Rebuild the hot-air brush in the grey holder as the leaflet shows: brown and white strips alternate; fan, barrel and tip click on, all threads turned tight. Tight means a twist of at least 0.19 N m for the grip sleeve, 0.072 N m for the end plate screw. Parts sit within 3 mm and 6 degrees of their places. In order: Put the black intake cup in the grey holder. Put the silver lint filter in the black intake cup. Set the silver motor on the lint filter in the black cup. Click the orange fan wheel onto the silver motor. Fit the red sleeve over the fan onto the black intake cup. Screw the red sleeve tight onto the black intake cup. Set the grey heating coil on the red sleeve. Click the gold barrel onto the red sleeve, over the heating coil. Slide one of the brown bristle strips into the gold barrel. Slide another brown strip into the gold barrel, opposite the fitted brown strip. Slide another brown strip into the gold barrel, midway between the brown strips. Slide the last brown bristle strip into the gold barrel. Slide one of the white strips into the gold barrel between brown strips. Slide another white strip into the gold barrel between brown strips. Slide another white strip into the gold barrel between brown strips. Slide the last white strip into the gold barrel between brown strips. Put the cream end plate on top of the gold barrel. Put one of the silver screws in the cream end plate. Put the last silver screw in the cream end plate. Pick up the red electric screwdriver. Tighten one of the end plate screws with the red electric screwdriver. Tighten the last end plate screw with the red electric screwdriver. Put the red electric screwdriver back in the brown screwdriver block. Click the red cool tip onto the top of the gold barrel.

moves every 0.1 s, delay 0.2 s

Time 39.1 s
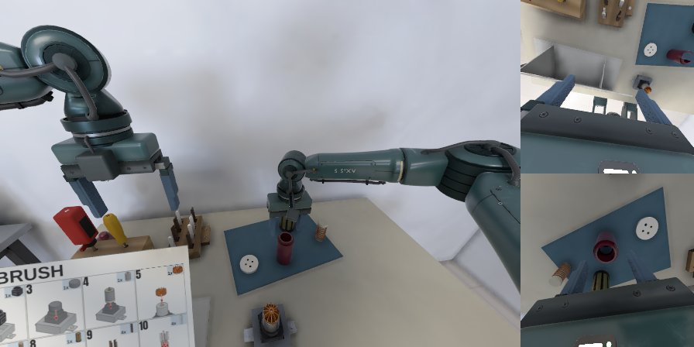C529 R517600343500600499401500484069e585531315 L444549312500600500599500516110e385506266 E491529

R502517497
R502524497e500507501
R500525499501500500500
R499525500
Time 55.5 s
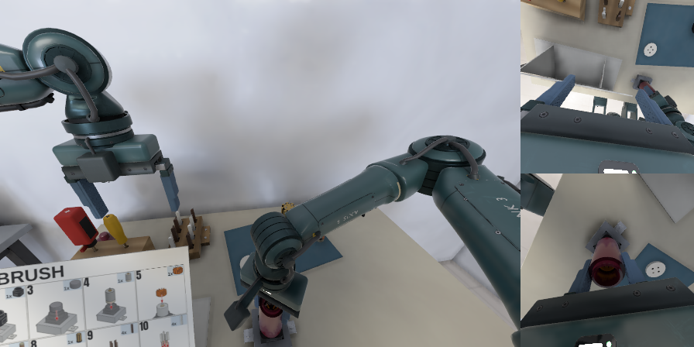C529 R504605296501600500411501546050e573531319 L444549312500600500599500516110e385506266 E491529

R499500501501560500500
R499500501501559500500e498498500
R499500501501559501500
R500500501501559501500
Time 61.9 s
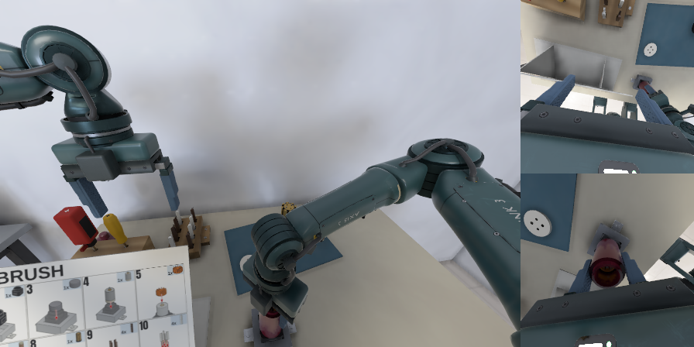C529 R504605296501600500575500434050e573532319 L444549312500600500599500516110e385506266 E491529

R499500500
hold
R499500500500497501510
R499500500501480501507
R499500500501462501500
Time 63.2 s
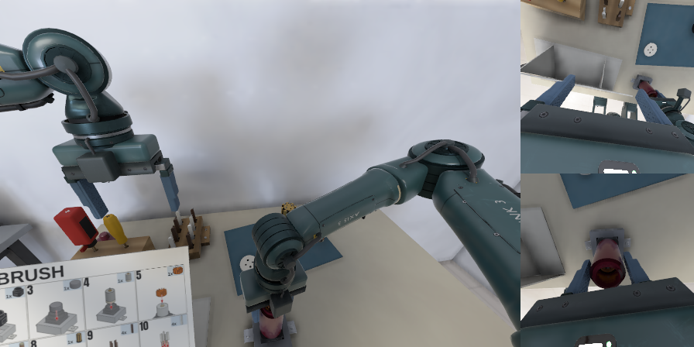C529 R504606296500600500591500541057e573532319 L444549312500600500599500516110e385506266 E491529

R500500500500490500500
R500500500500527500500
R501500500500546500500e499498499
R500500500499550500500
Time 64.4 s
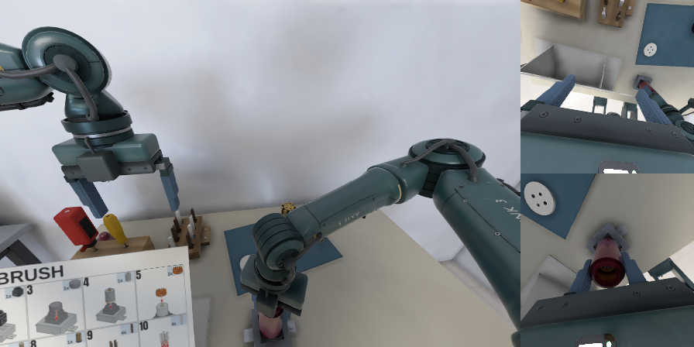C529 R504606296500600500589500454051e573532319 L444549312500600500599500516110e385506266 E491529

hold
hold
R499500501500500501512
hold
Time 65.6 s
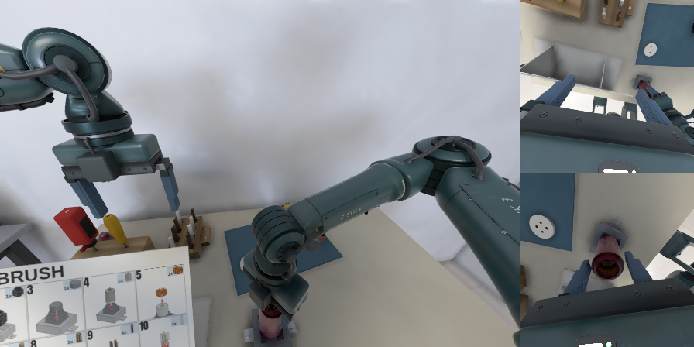C529 R504600296500600500573500431062e574530318 L444549312500600500599500516110e385506266 E491529

R522488530500516500500e531494487
R528500539500520500500e534502486
R531508543500521500500e532508486
R532510544500522500500e529509486
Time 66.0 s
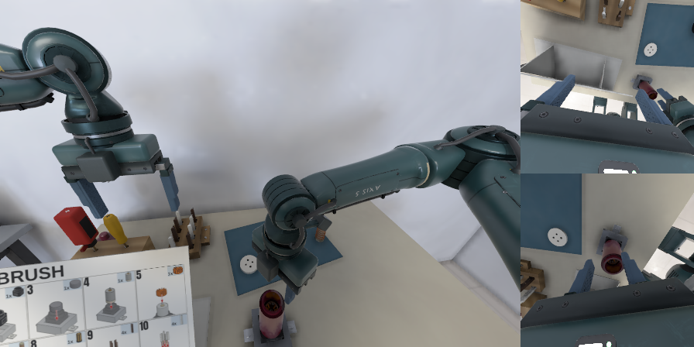C529 R509591303500600500563500422050e582525314 L444549312501600500599500516110e385506266 E491529

R532510543500522500500
R531510544500522500500
R531510544500521500500
R532511544500521500500
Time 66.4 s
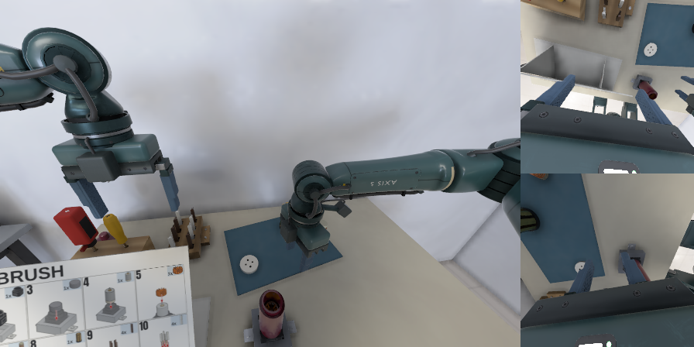C529 R522595321500600500536500407050e595529309 L444549312501600500599500516110e385506266 E491529

R532511544501521500500
R531510544501522499500
R531510544500522499500
R531510544500522500500
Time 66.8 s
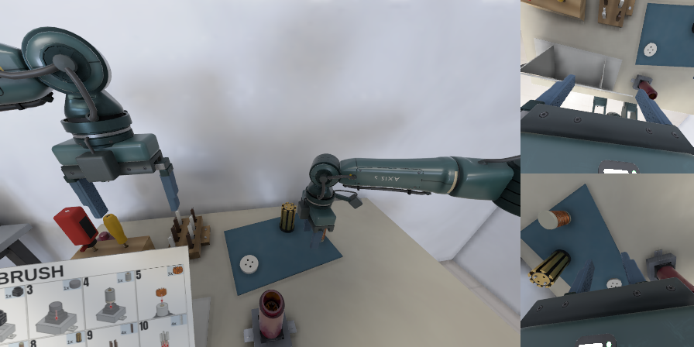C529 R535599340500600500505500400050e601532305 L444549312500600500599500516110e385506266 E491529

R529509540501520500500e497504503
R524508534501517500500e495502504
R516505523501511500500e495501504
R507502511
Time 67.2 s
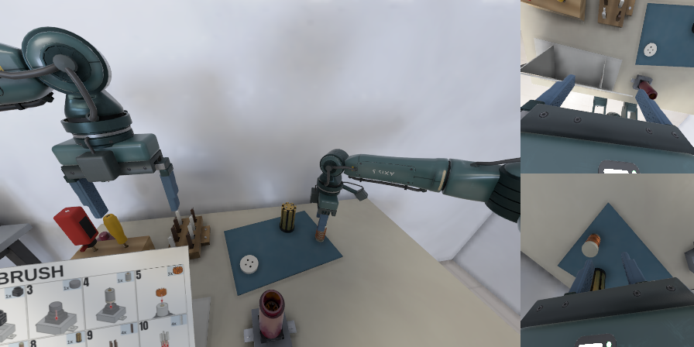C529 R548604357500600499474499403050e601535306 L444549312500600500599500516110e385506266 E491529

hold
hold
R500500500500500500500
hold
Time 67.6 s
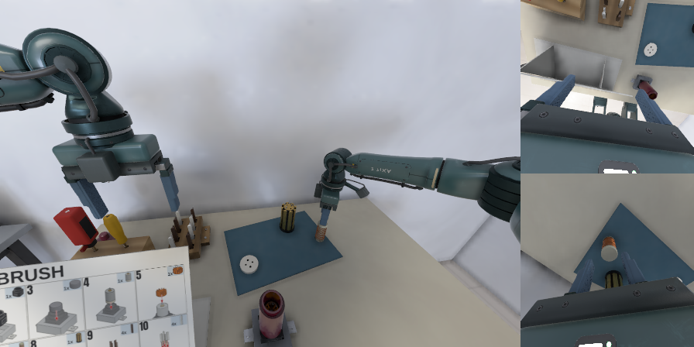C529 R552605364500600500465500406050e599536307 L444549312500600500599500516110e385506266 E491529

hold
R500510497
R500520496
R501526497
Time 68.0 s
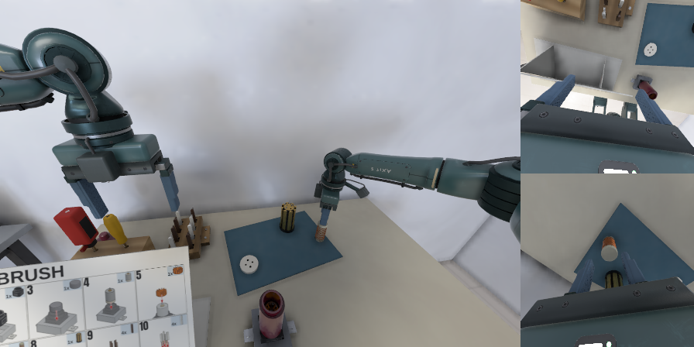C529 R552605364500600500465500406050e599536307 L444549312500600500599500516110e385506266 E491529

R500524499
R500516499
hold
hold
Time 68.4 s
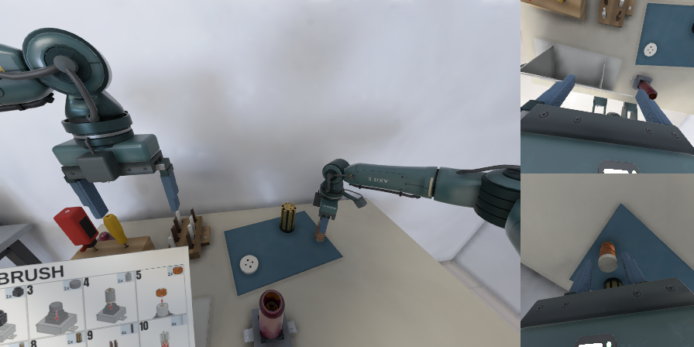C529 R552614362500600500465500406050e599539307 L444549312500600500599500516110e385506266 E491529

R500499500500500500477
R500500501
hold
hold
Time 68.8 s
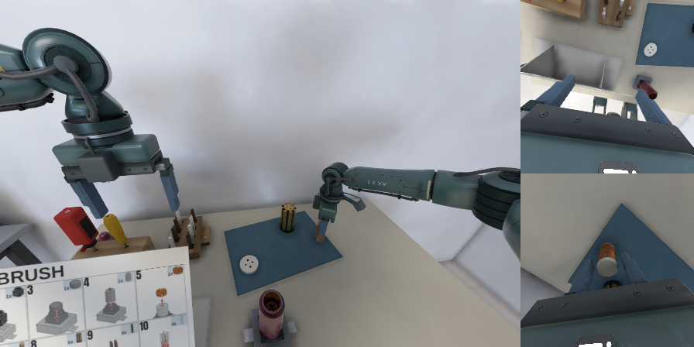C529 R552616362500600500465500406050e599540307 L444549312500600500599500516110e385506266 E491529

hold
hold
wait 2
R500494499
R499487498
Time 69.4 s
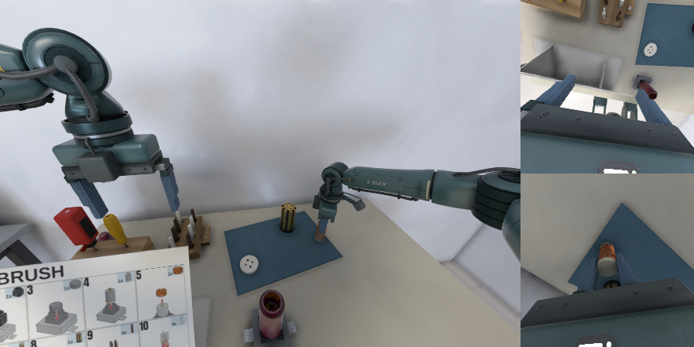C529 R552616363500600500465500406031e599540307 L444549312500600500599500516110e385506266 E491529

R493475490500496500500
R485467480500491500500
R477466470500487500500
R473471463500484500500
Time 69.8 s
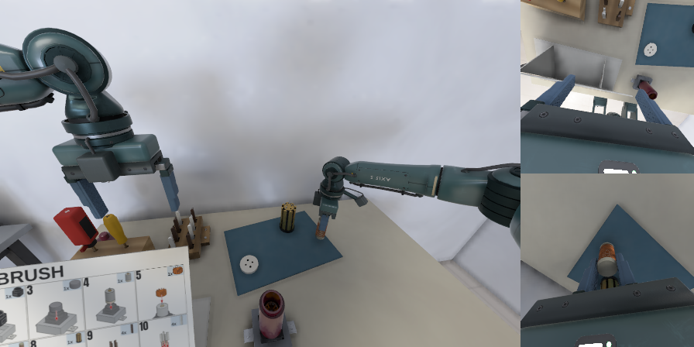C529 R550609360500600500469500405031e600538306 L444549312500600500599500516110e385506266 E491529

R470474460500483500500e501485497
R469474460499484500500
R469474459499484500500
R469474459499483500500
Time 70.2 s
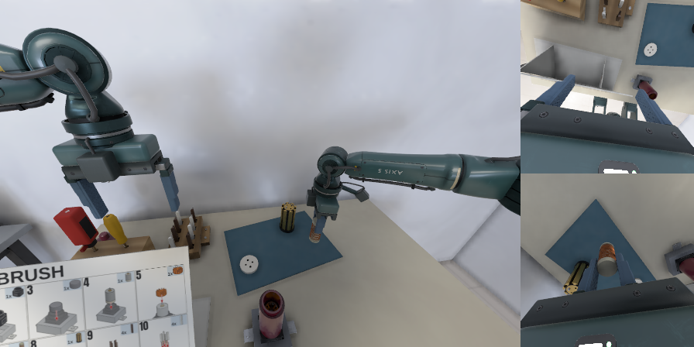C529 R539596344500600501491501400031e602532304 L444549312500600500599500516110e385506266 E491529

R470475459499483500500
R470474459500484500500
R469474459500484500500
R469474459499483500500
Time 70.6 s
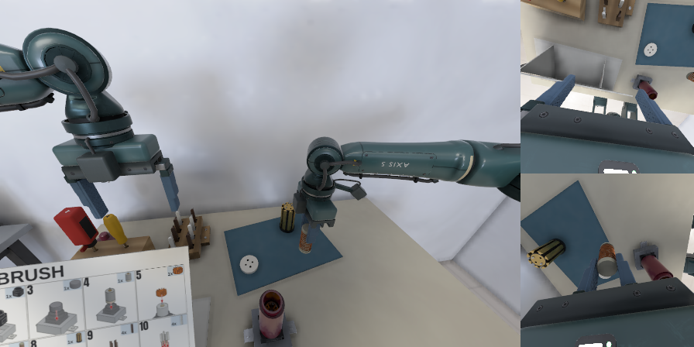C529 R527585327500600500514500401031e599526305 L444549312500600500599500516110e385506266 E491529

R469475460499483500500e475478508
R470476460499483500500
R469483459500482500500
R471494461500480500500
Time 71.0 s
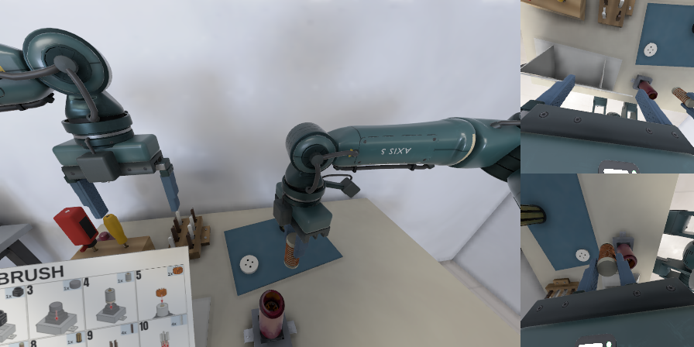C529 R516576312500600500535500406031e591519309 L444549312500600500599500516110e385506266 E491529

R480512473499483500500
R490525487499487500500
R497521497499493501500
hold
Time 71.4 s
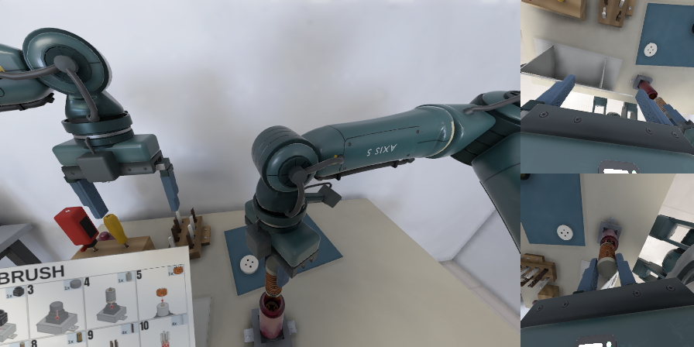C529 R504575297501600500560500420031e578514313 L444549312500600500599500516110e385506266 E491529

hold
hold
R501501499
R502504498
R501507498
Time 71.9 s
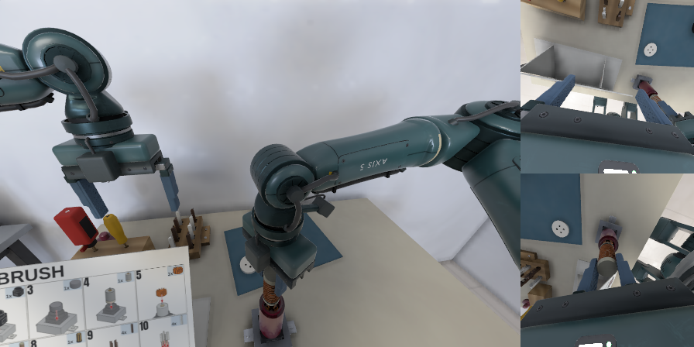C529 R504578296500600500563500423031e577517314 L444549312500600500599500516110e385506266 E491529

R500509499
R500512500
R500515500
R500518500
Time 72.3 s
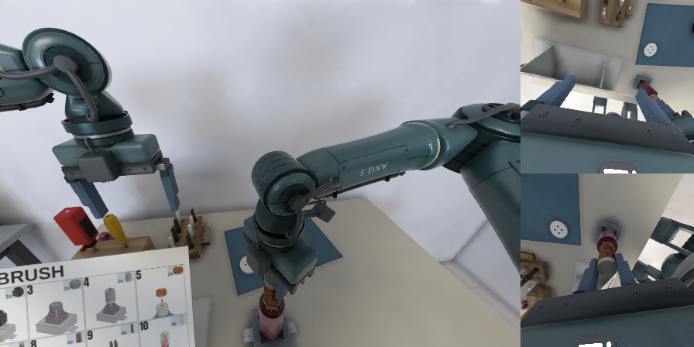C529 R504580296500600500563500422031e577518314 L444549312500600500599500516110e385506266 E491529

R500518500
R500511500
hold
hold
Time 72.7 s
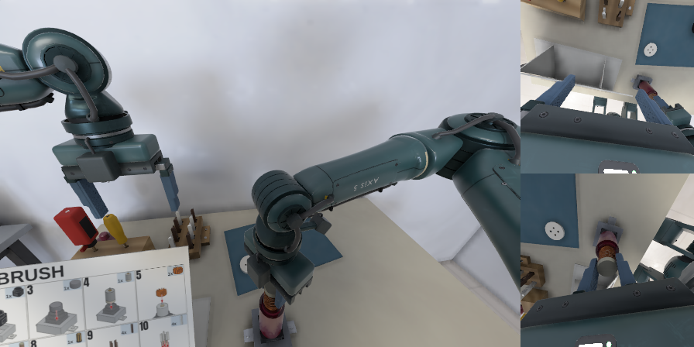C529 R504588296500600500563500422031e576521316 L444549312500600500599500516110e385506266 E491529

R500501500501500500511
hold
R500501500500500500500
hold
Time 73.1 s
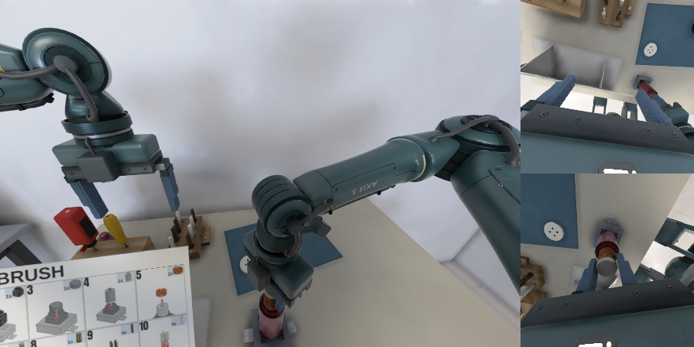C529 R504589296500600500563500422038e576522316 L444549312500600500599500516110e385506266 E491529

R500491500
R500475500
R504469507500503500530
R511475517500507500500
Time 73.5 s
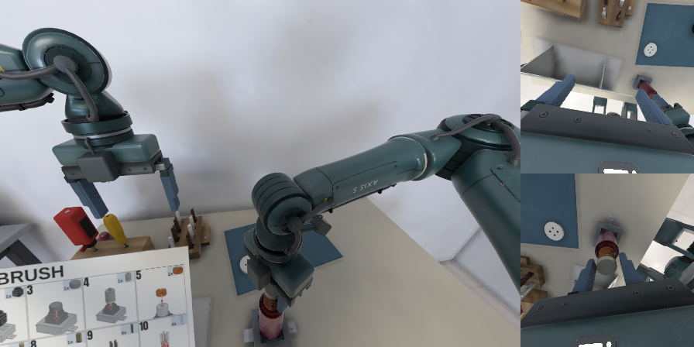C529 R504586296500600500563500422042e576521316 L444549312500600500599500516110e385506266 E491529

R520488528500511500500
R525501537500514500500
R527510541500515500500
R528513543500516500500
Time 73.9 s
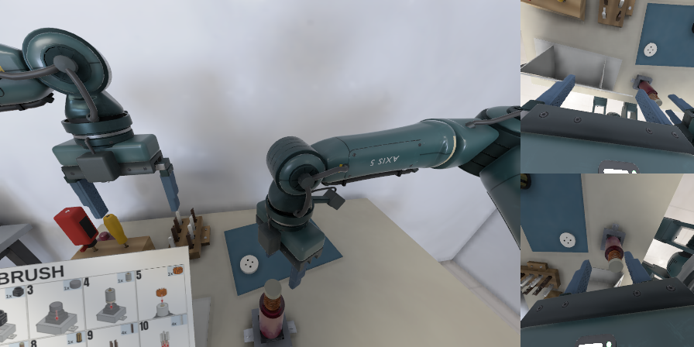C529 R510578304500600500554500416065e583518312 L444549312501600500599500516110e385506266 E491529

R528513543500516499500e520510491
R527513543500515499500e516508492
R523513545501515500500e511508495
R517513547501516500500
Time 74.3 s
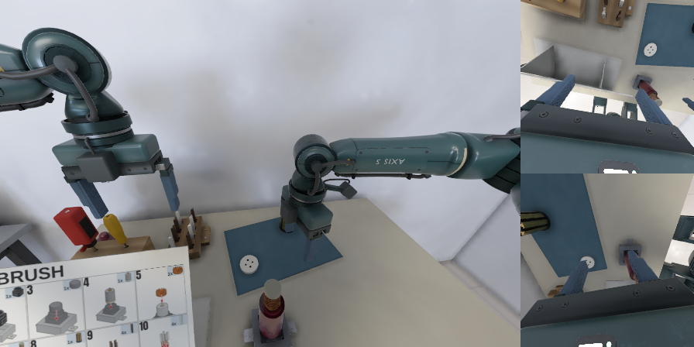C529 R521583322500600499533499406072e594523308 L444549312500600500599500516110e385506266 E491529

R510513549500516500500
R502512550500516500500
R497512551501516500500
R495513551501516500500
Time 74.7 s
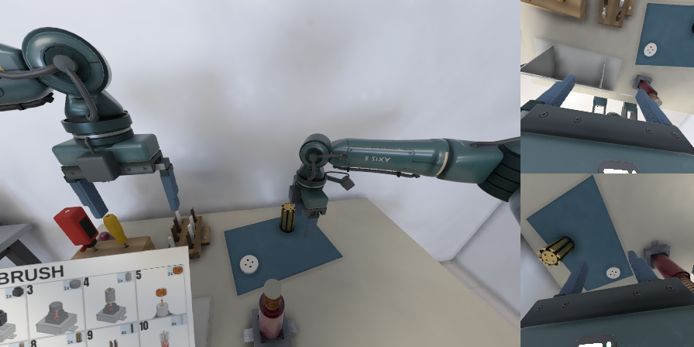C529 R527588339500600499514499401072e595527308 L444549312500600500599500516110e385506266 E491529

R494513551501515500500
R493512550501515500500
R493511546501514500500
R494509539501512500500
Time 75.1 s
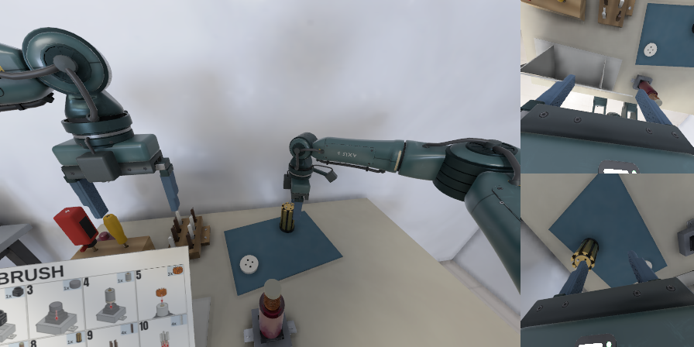C529 R526594363500600499488499401072e585531315 L444549312500600500599500516110e385506266 E491529

R496506526501508500500
R497503512
hold
hold
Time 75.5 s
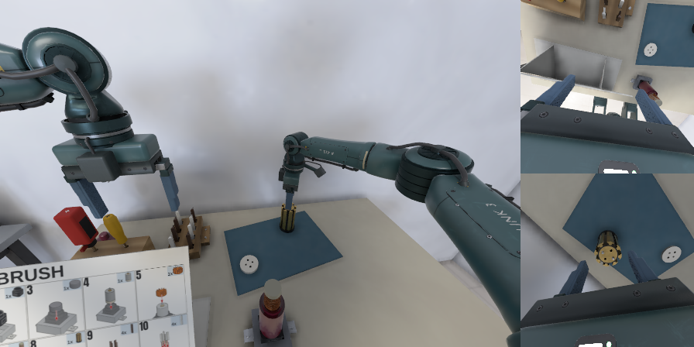C529 R524598377501600500473500404072e572535319 L444549312500600500599500516110e385506266 E491529

hold
hold
R500508498
R500517496
R500524497
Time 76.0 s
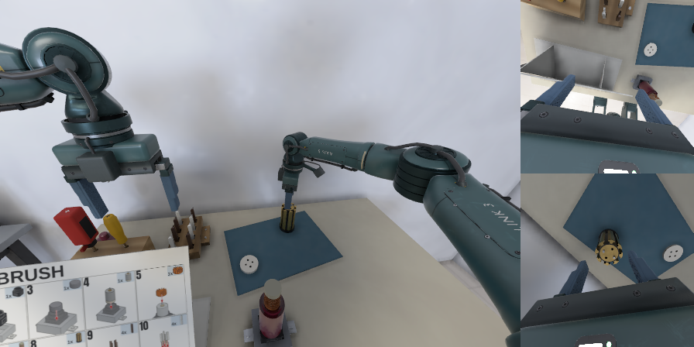C529 R524598377500600500473500404072e571535320 L444549312500600500599500516110e385506266 E491529

R500525499
R500524500
R500521500
R500513500
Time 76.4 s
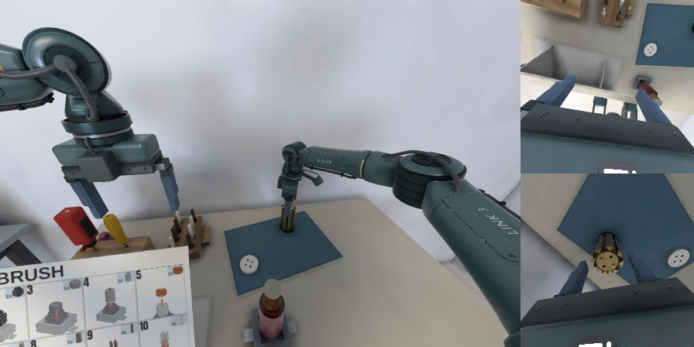C529 R524606376500600500473500404072e572539320 L444549312500600500599500516110e385506266 E491529

hold
hold
R500500500500500500460
R500500500500500500460
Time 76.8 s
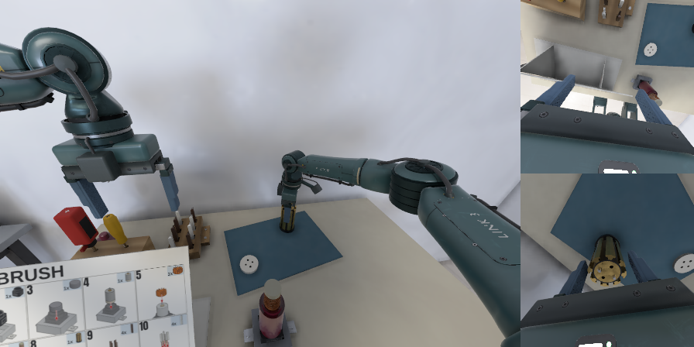C529 R524612376500600500474500404072e571542320 L444549312500600500599500516110e385506266 E491529

R500500500500500500460
R500500500500500500460
R500500500500500500490
R500500500500500500490
